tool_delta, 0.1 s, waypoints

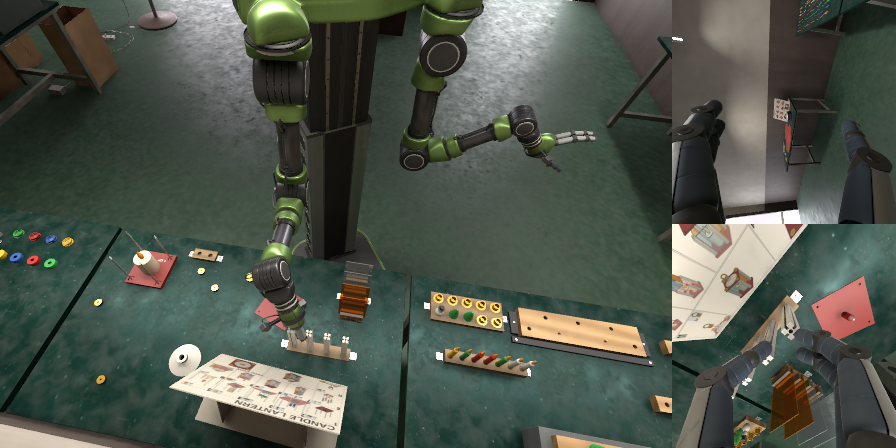R -95 988 335, 0 100 1, -59 0 80, 25, tips 0 -22 145, 12 20 146, -12 20 146. L 803 766 848, 98 14 -13, -14 99 2, 126, tips 0 75 145, 12 -74 147, -12 -74 147. Base. Camera 1176, 2 81 58, 100 -3 0

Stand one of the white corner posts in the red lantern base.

R502501503500500500501t500500500i500500500m500500500 L500500501500501500500 B500500500
